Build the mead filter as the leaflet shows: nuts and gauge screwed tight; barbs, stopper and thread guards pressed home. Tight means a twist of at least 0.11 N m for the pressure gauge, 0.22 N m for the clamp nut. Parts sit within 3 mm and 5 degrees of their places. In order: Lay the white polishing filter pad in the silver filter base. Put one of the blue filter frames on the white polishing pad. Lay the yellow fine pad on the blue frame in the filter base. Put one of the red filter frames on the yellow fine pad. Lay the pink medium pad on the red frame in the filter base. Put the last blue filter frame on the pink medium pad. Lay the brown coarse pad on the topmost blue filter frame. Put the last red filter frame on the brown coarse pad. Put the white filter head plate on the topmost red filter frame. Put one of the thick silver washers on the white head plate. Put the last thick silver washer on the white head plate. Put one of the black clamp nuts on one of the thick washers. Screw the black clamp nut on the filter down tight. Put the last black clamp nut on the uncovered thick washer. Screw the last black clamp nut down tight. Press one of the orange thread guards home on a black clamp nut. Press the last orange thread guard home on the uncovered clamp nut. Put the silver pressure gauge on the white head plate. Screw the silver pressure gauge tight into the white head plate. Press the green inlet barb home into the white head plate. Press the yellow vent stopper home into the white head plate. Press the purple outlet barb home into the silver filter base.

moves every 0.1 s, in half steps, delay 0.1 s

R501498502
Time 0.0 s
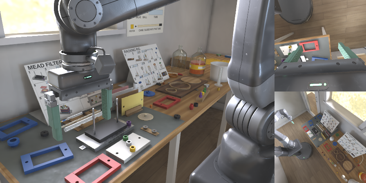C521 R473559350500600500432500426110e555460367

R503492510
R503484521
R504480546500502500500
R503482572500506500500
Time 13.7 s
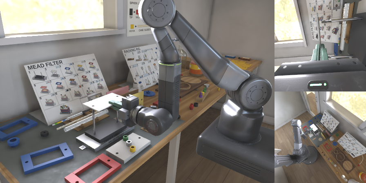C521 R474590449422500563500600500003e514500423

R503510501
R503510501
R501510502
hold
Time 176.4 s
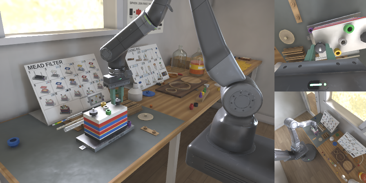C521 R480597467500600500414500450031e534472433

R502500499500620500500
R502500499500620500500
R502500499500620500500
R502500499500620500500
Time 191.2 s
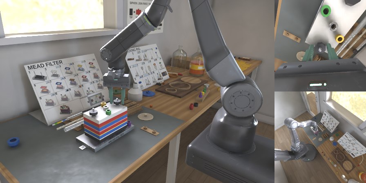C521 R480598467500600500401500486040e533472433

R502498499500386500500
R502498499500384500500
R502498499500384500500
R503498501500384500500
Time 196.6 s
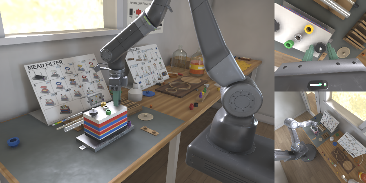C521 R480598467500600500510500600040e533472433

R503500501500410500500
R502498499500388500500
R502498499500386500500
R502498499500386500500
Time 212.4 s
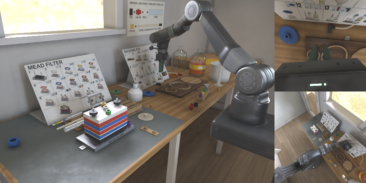C521 R540598604500600501544499590014e575494528

R452464387498474501500
R452468387499474498500
R452472387499472498500
R451476385498472501500
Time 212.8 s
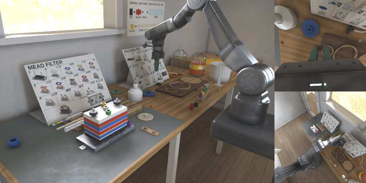C521 R530591581501600500525499597014e573483512

R451478385498472501500
R451480385500472500500
R451482385500472500500
R451482385498472501500
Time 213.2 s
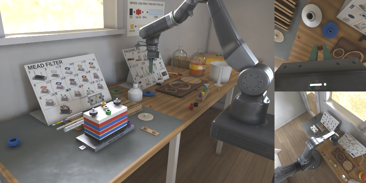C521 R519587556500600501504499600014e572476498

R452484387498472501500
R451488385498472501500
R451490385500472500500
R451492385500472500500
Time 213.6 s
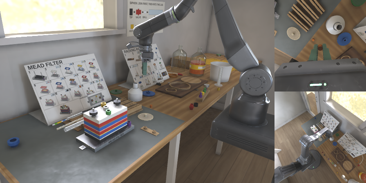C521 R507584529500600500481500598014e570473485

R451492385498474501500
R451494385498474501500
R451496385498474501500
R452498387498476501500
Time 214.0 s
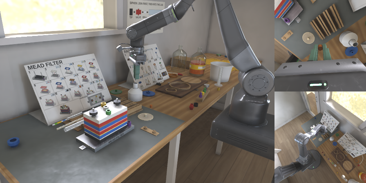C521 R498583508500600500464500593014e567473474

R452502387498480501500
R452506387500484500500
R455510387500486500500
R460514400
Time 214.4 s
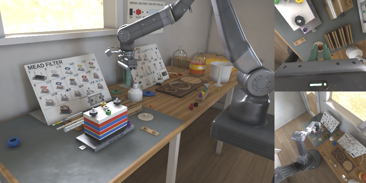C521 R487584483501600501451500587014e562476463

R467520420498496501500
R478524446498498501500
R487522466
R495512484
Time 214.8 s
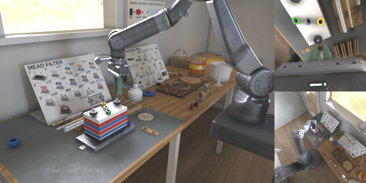C521 R480589467500600500449500586014e557480457

hold
hold
hold
hold
hold
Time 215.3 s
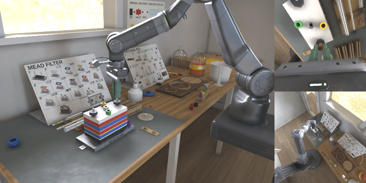C521 R480589467500600500449500586014e557480457

R506498503
hold
hold
R503500501
hold
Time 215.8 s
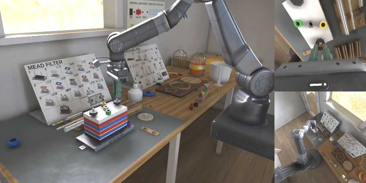C521 R480589467500600500449500586014e557480457

hold
R502500499500498500500
R500504500
R500508500
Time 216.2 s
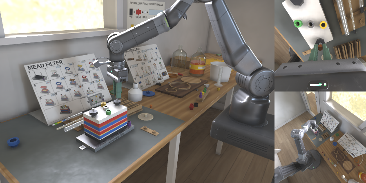C521 R480590467500600500448500585014e556480457

R503510501
R504510500
R503508501
hold
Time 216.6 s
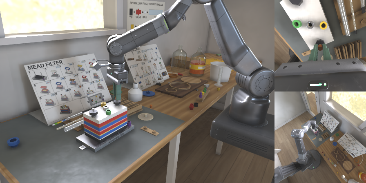C521 R480593467500600500448500585014e555481457

R503498501
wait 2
R503500501
R503502501
R503506501
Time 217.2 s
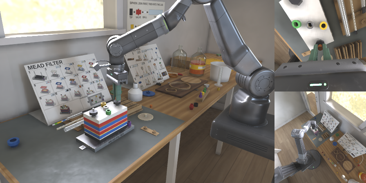C521 R480593467500600500448500585014e555481457

R503508501
R503512501
R503516501
R503520501500500500500
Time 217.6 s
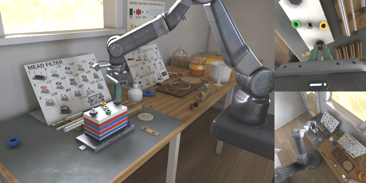C521 R480593467500600500448500585014e555481457

R503524501
hold
hold
R503508501
R503496501
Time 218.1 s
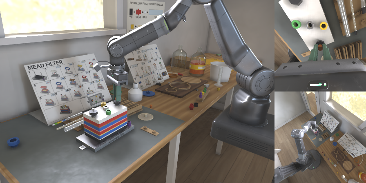C521 R480593467499600500448500585014e555482457

R503494501
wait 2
R503496501
R503498501500500500511
hold
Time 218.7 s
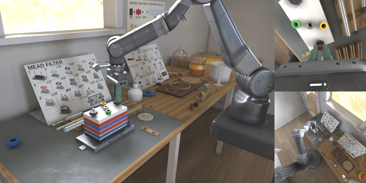C521 R480593467500600500448500585014e555481457

hold
hold
hold
hold
R503484501
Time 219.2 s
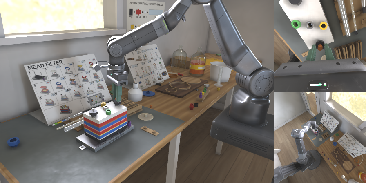C521 R480593467500600500448500585025e555481457

R504468502
R511454510
R519454521500502500500
R538474549500508500500
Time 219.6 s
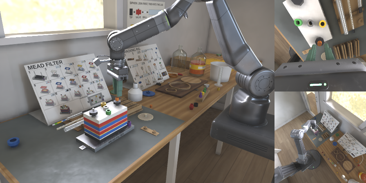C521 R481585469500600500448500586025e559478458

R554502577500514500503
R566528593500522500500
R571544597500528500500
R571552597501532502500
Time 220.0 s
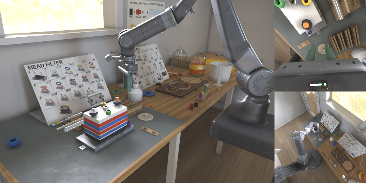C521 R494590487500600499462501592028e564474467

R570556596501534502500
R569560594502534499500
R568564592502534499500
R567566591502532499500
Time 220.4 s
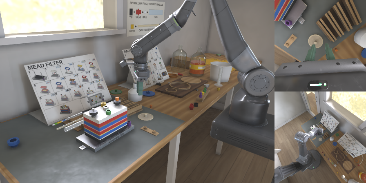C521 R508603507500600500486500599028e563476477

R565568587500530500500
R558568579500524500500
R548564567502516499500
R532548544
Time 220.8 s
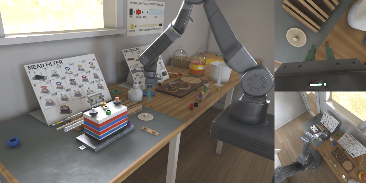C521 R520618524500600500504500600028e559482490

R520532523501502502500
R511516510
hold
hold
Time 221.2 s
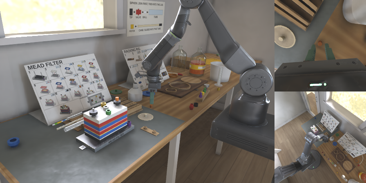C521 R523622528500600500505500600028e558485494

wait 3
R499500498
hold
hold
R502498499
hold
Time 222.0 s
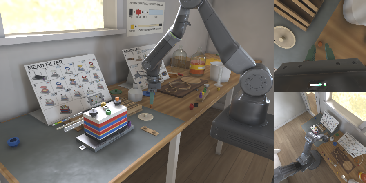C521 R522622527500600500505500600028e558485493

R502500499
R502508499
R502516499
R502524499
R500528500
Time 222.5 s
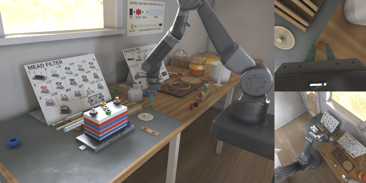C521 R523626527500600500505500600028e556487494

R502522499
R502512499
R502504499
hold
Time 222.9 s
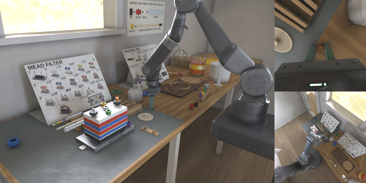C521 R522629527500600500505500600028e554489495

hold
R503500501500500500472
hold
hold
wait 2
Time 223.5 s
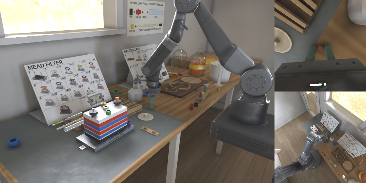C521 R523629527500600500505500600014e553489495

hold
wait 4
R502482499
R500464496
R492436486500498500500
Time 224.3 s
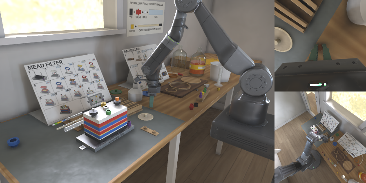C521 R522626527500600500505500600014e555487494

R482414473500496500500
R465402453500492500500
R453406432499486498500
R441418416499482498500
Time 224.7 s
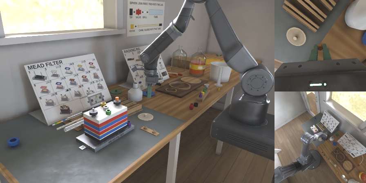C521 R516607518500600500499500600014e564477484

R436430410500478500500
R431440406500476500500
R429448403498476501500
R429456398498476501500
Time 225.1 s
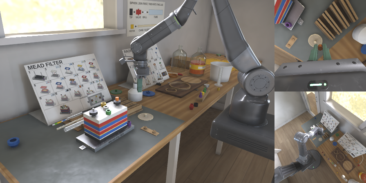C521 R501594498500600500482500598014e565474471

R428460396498478501500
R428466396500478500500
R426470397500476500500
R425476396498476501500
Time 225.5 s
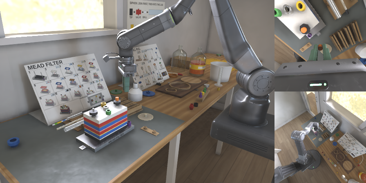C521 R482586473501600501463500593014e560477461

R426482393498476501500
R426488393499480503500
R425496396499482503500
R433506405498488501500
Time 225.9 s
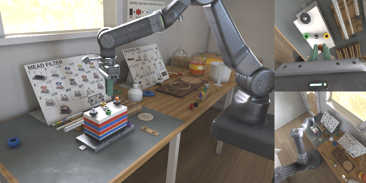C521 R468584453500600501451499587014e552485450

R443518418498492501500
R463524445
R481524472
R495514491
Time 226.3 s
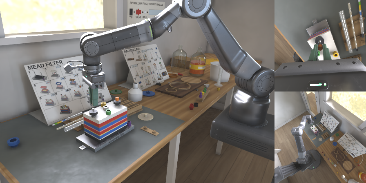C521 R459589441500600500448500585014e544494444

hold
hold
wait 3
R504498502
hold
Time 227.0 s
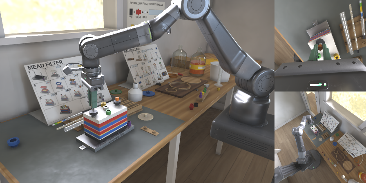C521 R459590440500600500448500586014e544494444

hold
hold
R503500501
R503502501
R503506501
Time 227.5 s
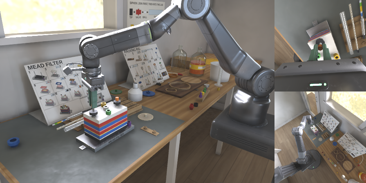C521 R459590440500600500448500586014e544494444

R503508501
R503510501
R503508501
R503508501
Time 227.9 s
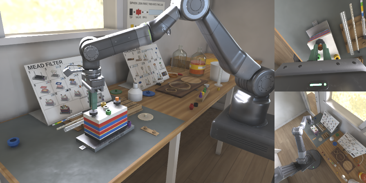C521 R459591440499600500448500586014e544495444

hold
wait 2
R503498501
R503502501
R503506501
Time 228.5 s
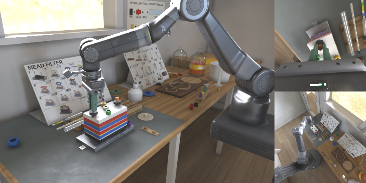C521 R459593440499600500448500586014e543495444

R503508501
R503512501
R503516501
R503520501
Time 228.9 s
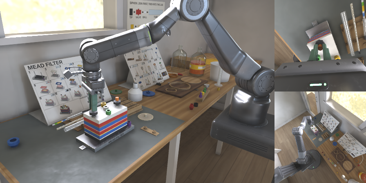C521 R459593440499600500448500586014e543495443

R503524501
R504524502
hold
hold
R504508502
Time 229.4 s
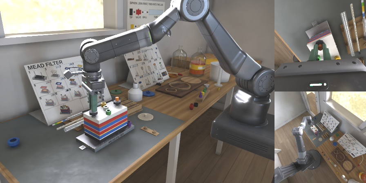C521 R459593440499600500448500586014e543496443

R504496502
R504494502
R504492502
hold
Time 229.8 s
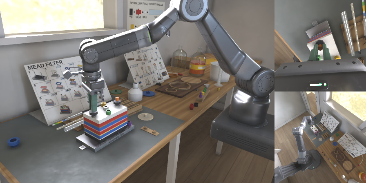C521 R459593440500600500448500586014e543495443

hold
R503496501
R503498501500500500511
hold
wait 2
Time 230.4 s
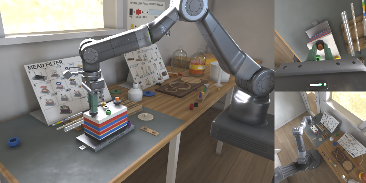C521 R459593441500600500448500586025e543495444

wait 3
R503484501
R505468501
R516452511
R532450527
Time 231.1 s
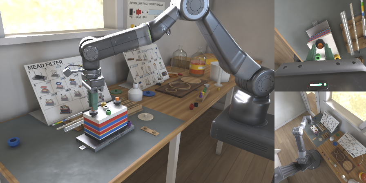C521 R459589441500600500448500586025e545493444

R556458553
R578474575500502500500
R592486585502504499500
R597494587502506499525
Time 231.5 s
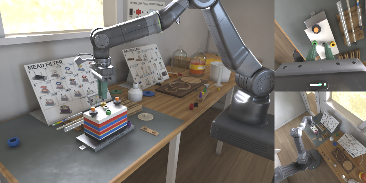C521 R472582453499600500449500586025e557480452

R597498587500506500500
R597500589500508500500
R597502589502510499500
R597504589502510499500
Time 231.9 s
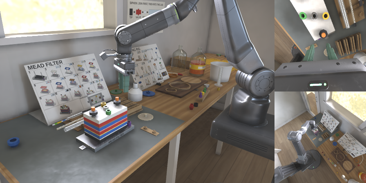C521 R492582472499600500454500589050e570471460

R597506589500510500500
R597508589500512500500
R596508588502512499500
R596508588502512499500
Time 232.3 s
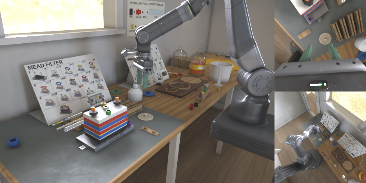C521 R512584491499600500461500592050e581465468

R596510588502512499500
R597510589500512500500
R596512588499512498500
R596512588501512497500
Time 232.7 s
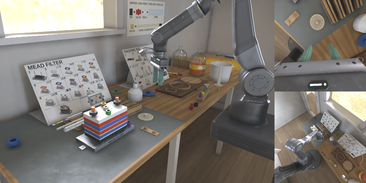C521 R532586509499600500469500595050e589462475

R594514589502512499500
R594514589502512499500
R594516589502512499500
R594516589502510499500
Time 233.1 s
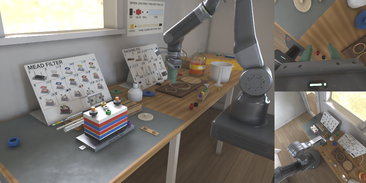C521 R553589528500600500478500598050e595462483

R594516589502510499500
R594518589502512499500
R594518589502512499500
R594520589502512499500
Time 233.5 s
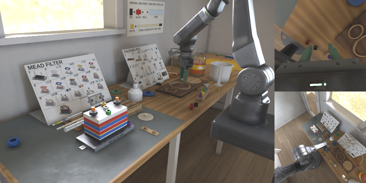C521 R575594549499600500487500599050e599464494

R592520590502512499500
R592522590501510497500
R592524590501508497500
R594526589502508499500
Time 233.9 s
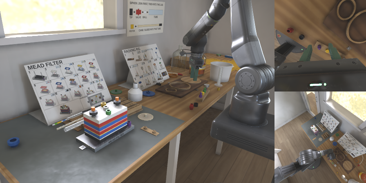C521 R592598565500600500494500600050e604469509

R593528587502506499500
R589532585502504499500
R578534577
R565534564502502499500
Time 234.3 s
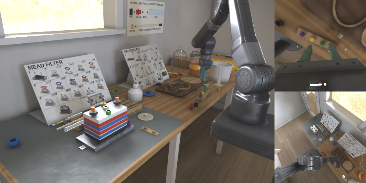C521 R614605585500600500498500600050e611476524

R545532545
R528528528
R514516512
hold
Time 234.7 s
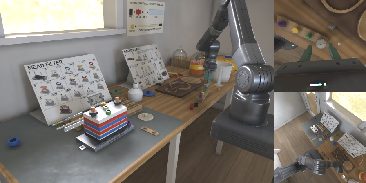C521 R620611592500600500499500600050e614482532

hold
hold
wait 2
R497498495
hold
